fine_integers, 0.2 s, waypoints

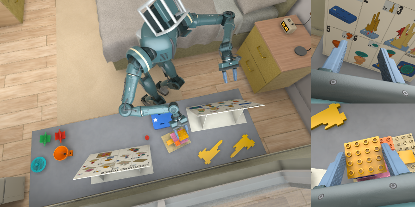R 547 -330 104, 68 -27 -68, -37 -93 0, 63. L 551 115 260, 71 -41 -57, -50 -87 1, 55. Base. Camera 585 -601 1256, -26 25 -93, 73 69 -2
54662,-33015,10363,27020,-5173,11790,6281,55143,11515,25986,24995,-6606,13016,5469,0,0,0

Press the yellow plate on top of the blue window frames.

54433,-33177,8247,27220,-5151,11229,5001,55381,11447,25871,25051,-6545,12972,5469,6,37,3
